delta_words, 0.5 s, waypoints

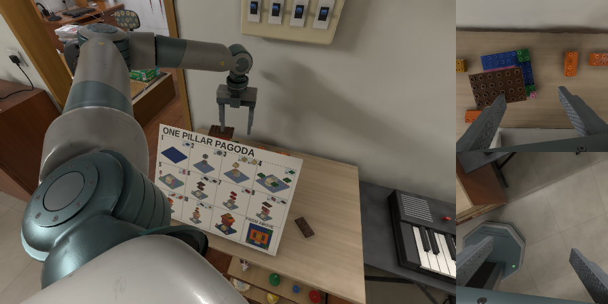R 479 364 -85, 0 100 0, 61 0 -79, 128. L 29 520 641, 0 100 1, 98 0 -19, 87. Base. Head 52 45. Camera 1469, 0 71 71, 100 0 0

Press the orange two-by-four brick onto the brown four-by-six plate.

R right 1 down 1 tipaway 0 L right 180 down 70 near 16 cw 9 close 6 B500500500 E500500
